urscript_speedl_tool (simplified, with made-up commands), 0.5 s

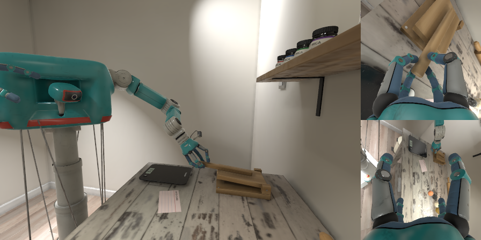R -398 3 397, 60 59 54, 69 -4 -72, 126, tips 0 -73 123, 72 0 123, 0 72 123, -72 0 123. L 99 290 694, 63 76 -17, 74 -65 -15, 29, tips 0 27 122, 16 0 123, 0 -15 123, -17 0 124. Camera 1273, 0 14 99, 100 0 0

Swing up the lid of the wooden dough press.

right: speedl(in_tool([0.000, 0.000, 0.000, 0.00, 0.00, 0.00]), a=5)
right: rq_move(0)
right: set_thumb([0.000, 0.000, 0.000])
right: set_index([0.000, 0.000, 0.000])
right: set_middle([0.000, 0.000, 0.000])
right: set_ring([0.000, 0.000, 0.000])
left: speedl(in_tool([-0.005, 0.201, -0.083, 0.09, 0.00, 0.01]), a=5)
left: rq_move(252)
left: set_thumb([0.000, -0.009, -0.004])
left: set_index([-0.015, 0.000, -0.008])
left: set_middle([0.000, 0.014, -0.009])
left: set_ring([0.014, 0.000, -0.010])
